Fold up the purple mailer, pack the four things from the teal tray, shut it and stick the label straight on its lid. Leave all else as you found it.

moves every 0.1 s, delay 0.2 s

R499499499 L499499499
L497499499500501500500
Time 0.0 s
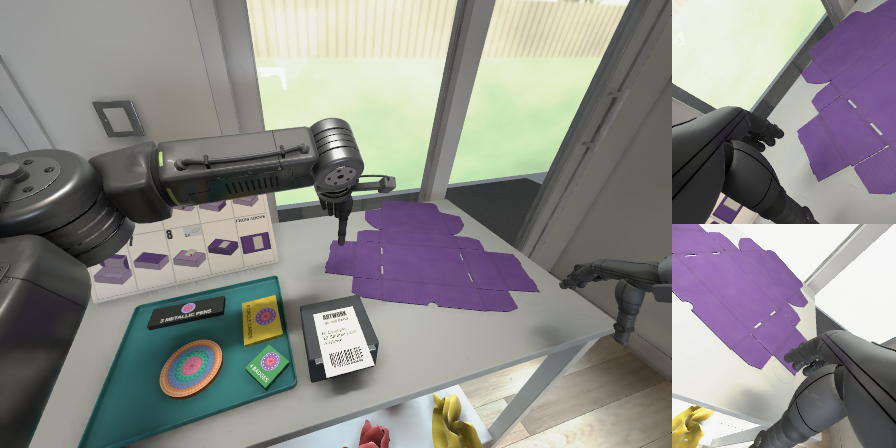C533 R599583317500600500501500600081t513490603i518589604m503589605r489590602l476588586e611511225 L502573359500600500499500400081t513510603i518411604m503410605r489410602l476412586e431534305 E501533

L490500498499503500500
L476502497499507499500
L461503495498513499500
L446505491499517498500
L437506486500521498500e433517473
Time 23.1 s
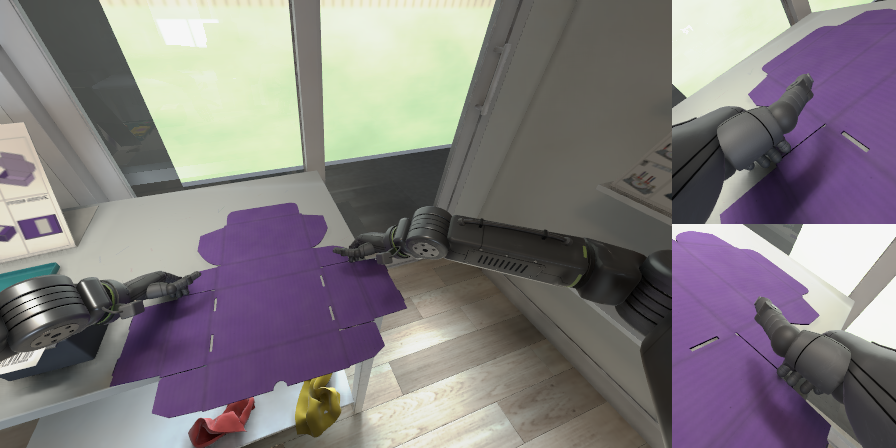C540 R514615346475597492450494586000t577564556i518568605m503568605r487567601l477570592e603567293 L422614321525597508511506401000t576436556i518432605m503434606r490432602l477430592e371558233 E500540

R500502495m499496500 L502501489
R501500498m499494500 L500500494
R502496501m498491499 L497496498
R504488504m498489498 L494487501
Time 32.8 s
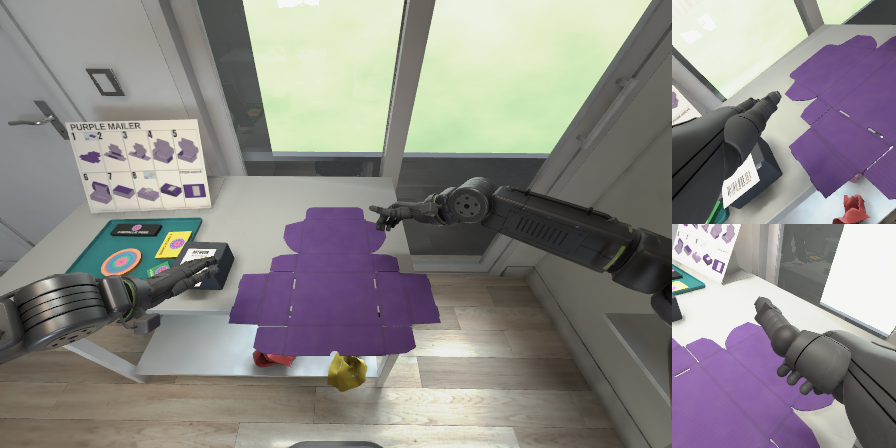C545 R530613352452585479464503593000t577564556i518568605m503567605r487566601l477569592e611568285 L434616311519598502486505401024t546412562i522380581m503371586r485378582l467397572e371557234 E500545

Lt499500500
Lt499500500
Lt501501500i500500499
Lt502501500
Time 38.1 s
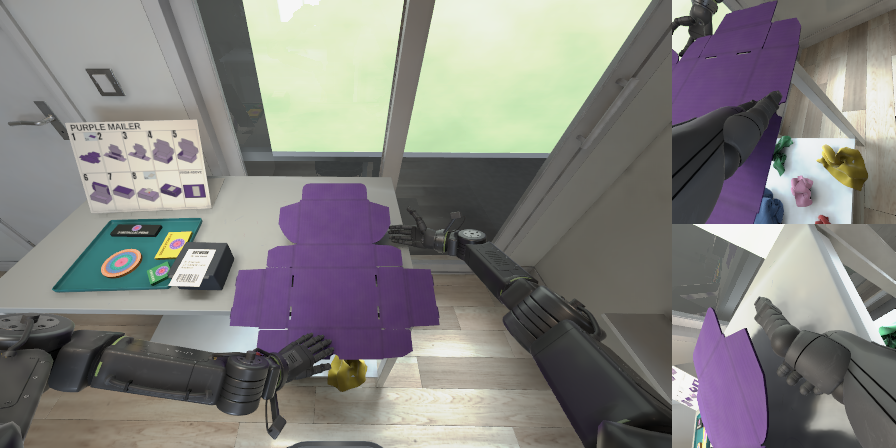C545 R541639379401490499493559580000t577564556i518568605m503567605r487566601l477569592e582600292 L481664292495600500426496433025t547413562i522380582m504371585r485378582l467397572e395592279 E500545

R472501500498502505500
hold
Lm499502502
Lm499502503
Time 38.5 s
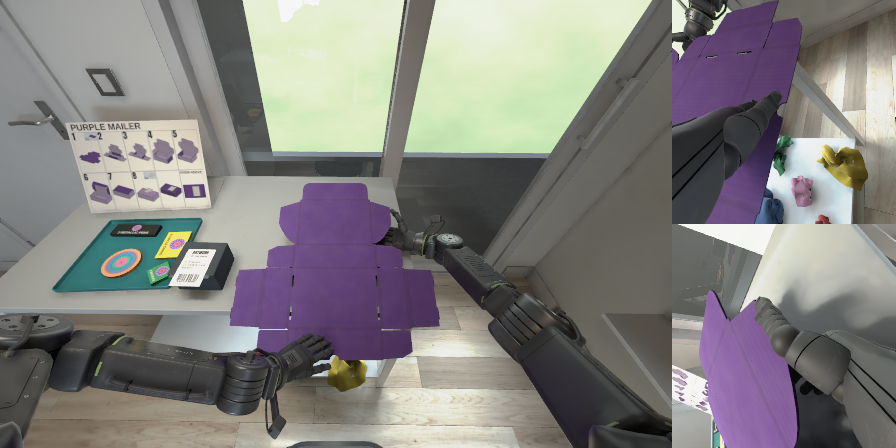C545 R529639380402482503491562578000t577564556i518568605m503567605r487566601l477569592e577604291 L481664292495600500426496433024t547413562i522380582m505372586r485378582l467397572e395592278 E500545

Lm498502503
R500498498 Lm498501502
R502493497499499501500 L500497500m498500500
R503489495498498501500 L500493500
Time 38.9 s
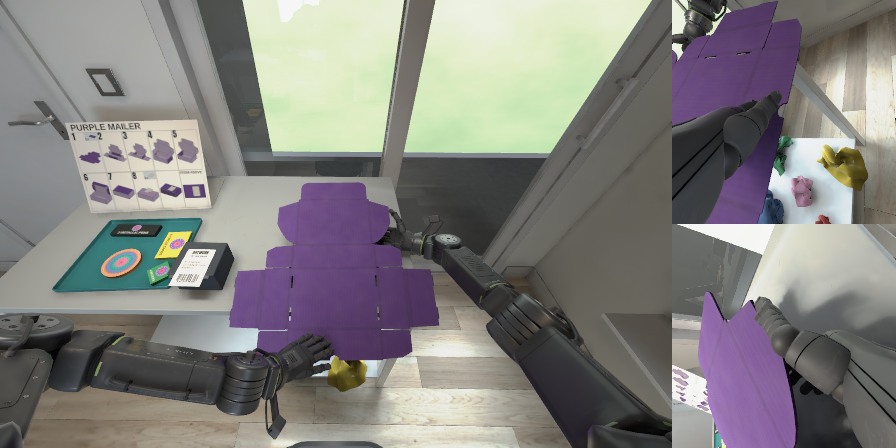C545 R529639380402482503491562578000t577564556i518568605m503567605r487566601l477569592e577604291 L481664292495600500426496433024t547413562i522380582m504373588r485378582l467397572e395592279 E500545

R503490495 L500487500500499499500
L500484501500498497500m498499499
R501498498500499501500 L502483510502494493500m500499498e493493498
L504484520505490489500
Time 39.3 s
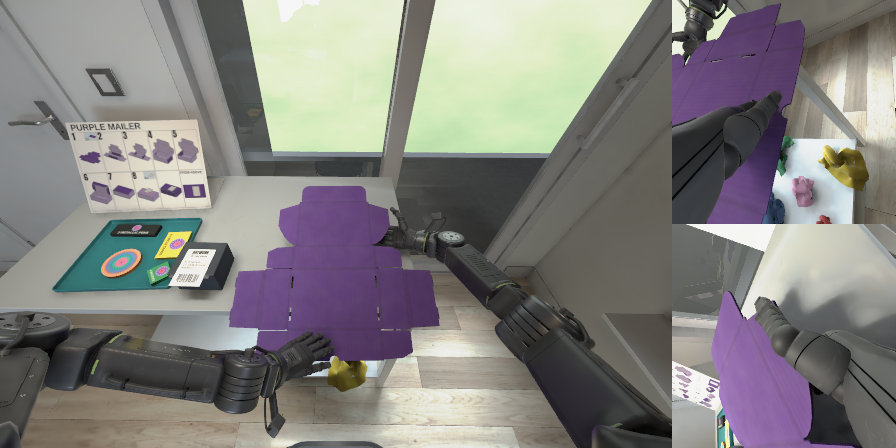C545 R530637379402481502489563577000t577564556i518568606m503567605r487566601l477569592e580604290 L481661292495600500426496432024t547413562i522380582m503373588r485378582l467397572e394591279 E500545

Ri500499499 L505489530508488487500i500500499m501499499
L506494535510486487500
L507502537511486488500
L509508536511486489500
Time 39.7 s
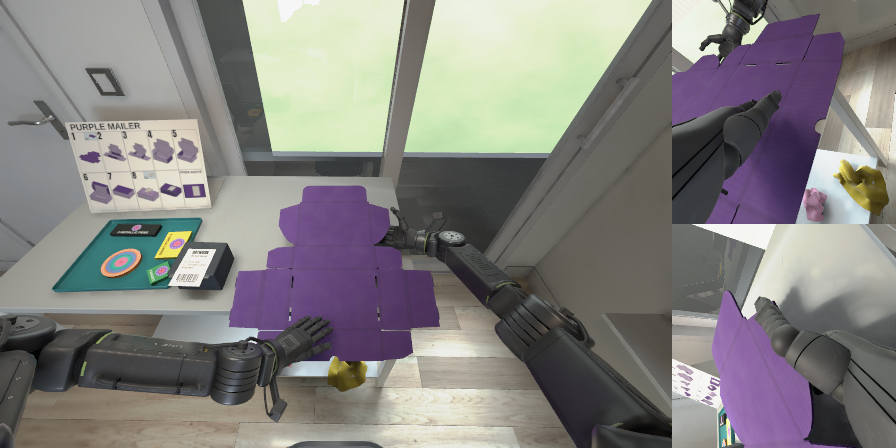C545 R530636379402480501488563577000t577564556i518567605m503567605r487566601l477569592e580603290 L483656300508600506435510424025t547413562i522380582m503371585r485378582l467397572e392590277 E500545

Ri500501501 L509514533510487490500e513523496
L508518528509489491500e515522496
Ri500499501 L505521517506493494500
Ri500499501 L502522507
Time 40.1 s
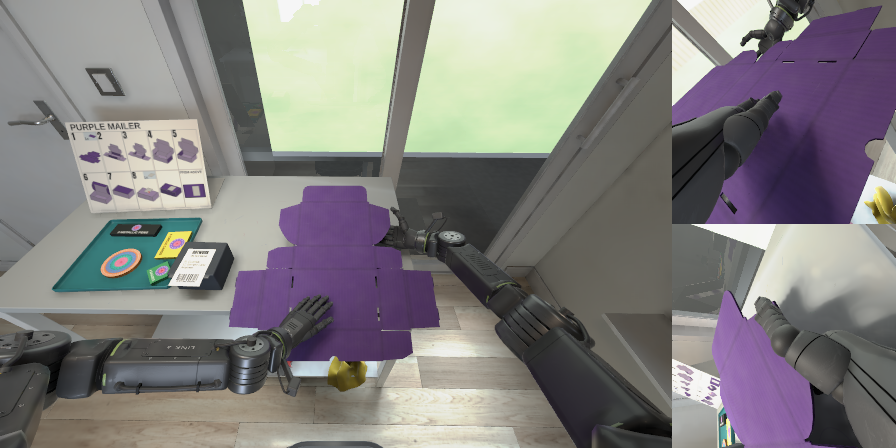C545 R530636379402480501488563577000t577564556i518568605m503567605r487566601l477569592e580603290 L486659314518596520451527417025t547413562i522380581m503371586r485378582l467397572e395597274 E500545

Ri500498501 L500523501
R499497498500499499500i500497500 L500524499m500501501
R500490495502493497500i501496499 L500519499i500501501r499502503l499500499
R500482491503487495500i501498499 L500514499498500501500i500503504r499505507l499501501
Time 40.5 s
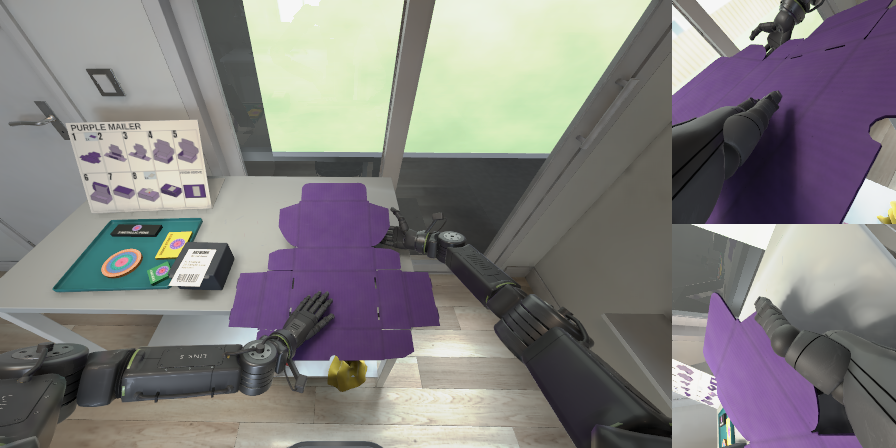C545 R530637379402481501488563577000t577564556i517569606m503567605r487566601l477569592e579603291 L487666317522594526456533417027t547413562i522379580m504367581r486375577l467396570e398603273 E500545

R501476488505482494500i502498499 Li500504505m500504505
R501476486506480493500i502497499 Lm500505506r499507509l500504506
R501479483508480494500t498500500i501493499 Lm500506508r499509510
R500482480509480496500t497501500i500491499m501497500 Li501505506m500507509r500509511l500505506
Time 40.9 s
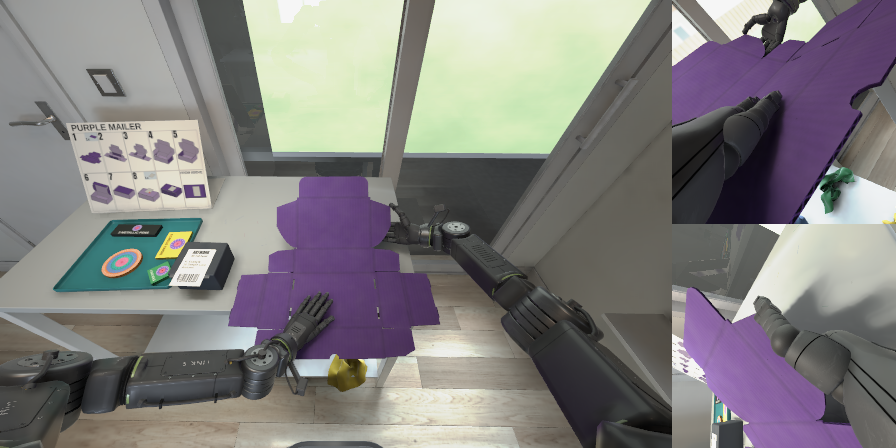C545 R530631376402487485480561577000t578563555i518571605m503569605r487566601l477569592e582600293 L487668318522593529456536418029t547413562i522377577m504366579r485373575l466393567e399605271 E500545

R500485477510480497500i498491500m501496500 L499507498i501505507m500507509r500509510l500505506
R499487477511481496500t499501501 Lm500508510r500509510l500505505
R498490476512482495500t501500501i497496501 Li501504505m500509510l500505505
R496492476513483495500i497501501m500501500 Lm500510511
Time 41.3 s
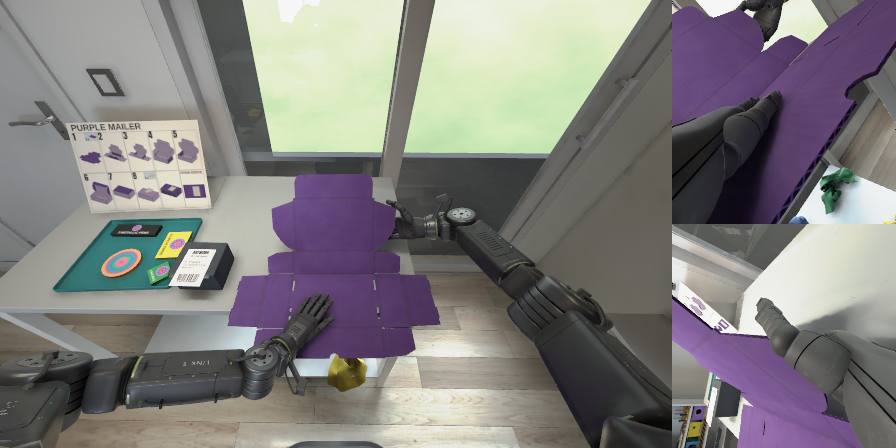C545 R530625368408495462465554577000t575564555i518564605m504566605r487566601l477569592e583596295 L487668318522593529456536418028t547413562i523377579m504368581r485375578l466395569e399605271 E500545

R495493475514484494500i498506501m499503500 Lm500511511r499509509
R494493475514484494500i500510500m498505500 Li500505506m500511511r499509510
R494495475514485493500i503509500m498505500 Li500505506m500511512l500505505
R495498475514485492500i503503499m500501500 Li500505506m500511511
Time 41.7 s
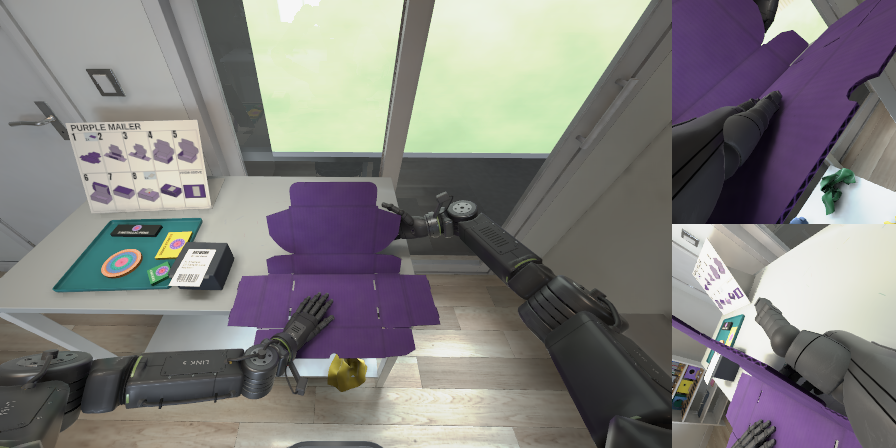C545 R529623359418509444453544577000t576564556i515566606m503568605r487566601l477569592e586594294 L487668318522593529456536418027t547413562i523378580m504369583r485376579l466396570e399605271 E500545

R495500475514486492500i502497500m501498500 Lr500510511l500505505
R496502476514486491500 Lm500512512r500511511
R496504477514486491500i500497500 Li501504504l500505505
R497507477513486491500e512491498
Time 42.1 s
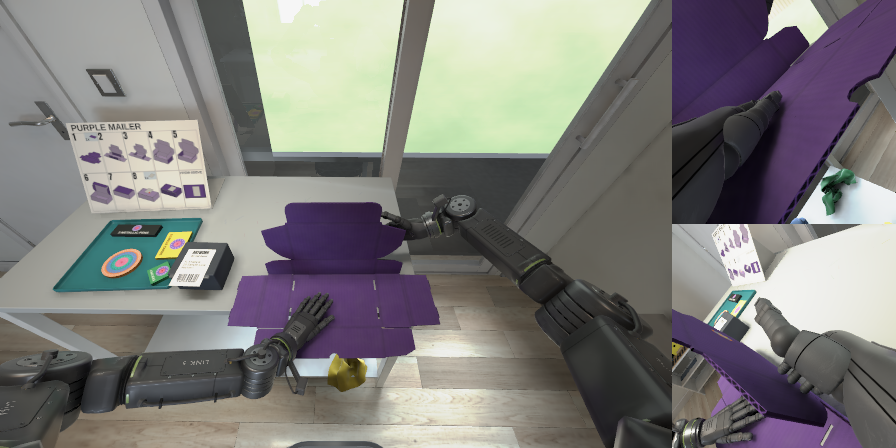C545 R528623351430528434444536574000t576564556i518570606m503569605r487567601l477570592e591593291 L487668318522593530456537418026t547413562i522379581m503370583r485377580l466397571e399605271 E500545

R498511477513486491500e513488498 Li501504504m501512512r500511511l501505505
R498514478513486490500 Li500505506m501513513
R498518481513487489500 Lr500512511
R497521486513488488500
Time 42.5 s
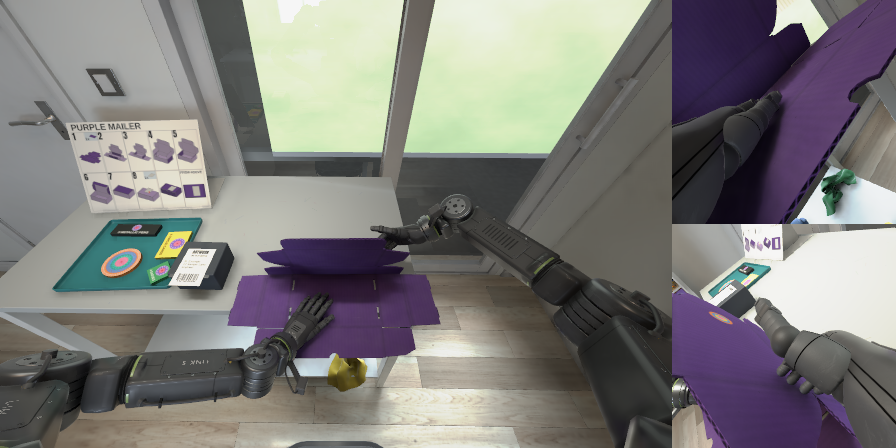C545 R528626343446547430435530570000t576564556i518568606m503568605r487566601l477569592e596590290 L487667318522593530456537418026t547413562i523379581m504370584r485377580l466397571e399605271 E500545

R496525490514490488500r499499500 Li501504505m500513513r500512511l501504505
R495526494514491488500 Lm501514513r500512511
R495526497513491489500 Lr500512512
R496524499512491490500 Li500505505m501513513l500503504
